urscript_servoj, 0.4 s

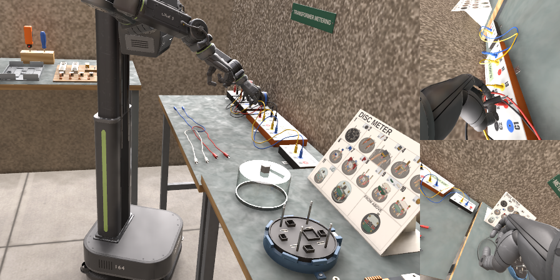R joints 21 112 -32 135 74 -37 39, 396 -342 352, 0 0 -100, 98 17 0, 12, tips 14 22 91, 14 57 92, 5 37 62, -8 34 55, -18 33 50. L joints 17 58 -47 104 19 -36 9, 502 293 105, 32 31 -90, -77 64 -5, 1, tips 15 -29 90, 17 -48 92, 5 -38 53, -8 -36 47, -18 -35 43. Torso joints 865. Base. Camera 539 -1632 731, -11 91 -40, 98 16 8
servoj([0.3740, 1.9509, -0.5592, 2.3649, 1.2936, -0.6477, 0.6853]) # right
rq_move(217) # right
set_thumb([0.014, 0.022, 0.091]) # right
set_index([0.014, 0.057, 0.092]) # right
set_middle([0.005, 0.037, 0.062]) # right
set_ring([-0.008, 0.034, 0.055]) # right
set_little([-0.018, 0.033, 0.050]) # right
servoj([0.3000, 1.0079, -0.8251, 1.8092, 0.3376, -0.6216, 0.1615]) # left
rq_move(251) # left
set_thumb([0.015, -0.029, 0.090]) # left
set_index([0.017, -0.048, 0.092]) # left
set_middle([0.005, -0.038, 0.053]) # left
set_ring([-0.008, -0.036, 0.047]) # left
set_little([-0.018, -0.035, 0.043]) # left
set_torso([0.865])
set_base([0.000, 0.000, 0.0000])

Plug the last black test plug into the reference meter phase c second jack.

rq_move(218) # right
set_thumb([0.014, 0.021, 0.091]) # right
set_index([0.015, 0.057, 0.092]) # right
set_ring([-0.008, 0.033, 0.055]) # right
servoj([0.3047, 1.0271, -0.8263, 1.7053, 0.1553, -0.3876, 0.0225]) # left
rq_move(255) # left
set_thumb([0.016, -0.037, 0.087]) # left
set_index([0.017, -0.040, 0.088]) # left
set_middle([0.005, -0.038, 0.054]) # left
set_ring([-0.008, -0.036, 0.048]) # left
